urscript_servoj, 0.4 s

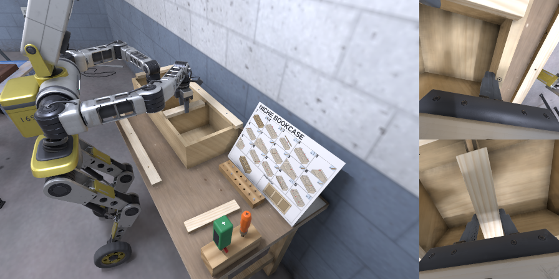R joints 92 2 -95 59 94 -87 47, 522 15 154, -1 0 -100, 16 -99 0, 44. L joints 83 38 -88 108 84 -89 -10, 410 122 131, 0 -1 -100, -99 -16 0, 0. Torso joints 359. Base. Camera 267 -936 810, 29 69 -66, 93 -38 1
servoj([1.5973, 0.0350, -1.6599, 1.0210, 1.6458, -1.5128, 0.8190]) # right
rq_move(154) # right
servoj([1.4489, 0.6577, -1.5339, 1.8902, 1.4674, -1.5593, -0.1762]) # left
rq_move(255) # left
set_torso([0.359])
set_base([0.000, 0.000, 0.0000])

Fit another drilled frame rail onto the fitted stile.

servoj([1.5879, 0.0067, -1.6591, 0.9517, 1.6409, -1.5081, 0.7786]) # right
rq_move(178) # right
servoj([1.4494, 0.6528, -1.5336, 1.8796, 1.4760, -1.5653, -0.1825]) # left
set_base([0.000, 0.000, 0.0001])
